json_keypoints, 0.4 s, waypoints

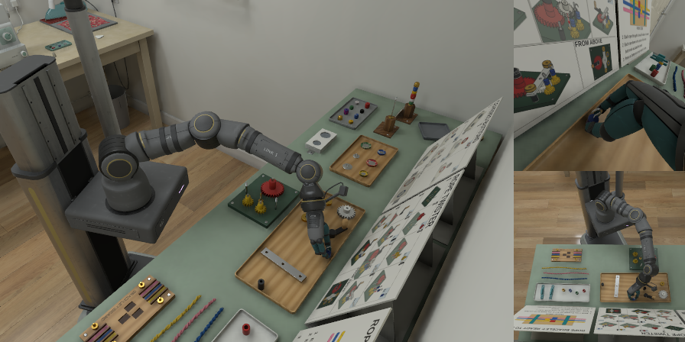R 672 -77 21, 44 -7 -90, -16 -99 0, 4, tips 13 28 104, 13 51 105, 6 37 58. Base. Camera 629 -724 826, -17 74 -65, 97 23 0
{"arm": {"points": [619.2, -68.5, 128.7, 673.8, -65.0, 21.3, 670.0, -88.3, 21.2], "thumb": [12.8, 27.7, 104.3], "index": [13.3, 51.2, 105.4], "middle": [5.6, 36.7, 58.2]}, "base": [0.0, 0.0, 0.000]}

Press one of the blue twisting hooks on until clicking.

{"arm": {"points": [618.0, -67.4, 137.3, 672.4, -65.8, 29.8, 669.1, -85.5, 29.8], "thumb": [13.8, 37.8, 101.0], "index": [15.0, 40.2, 102.2], "middle": [5.7, 36.8, 54.2]}, "base": [0.1, -0.1, 0.000]}
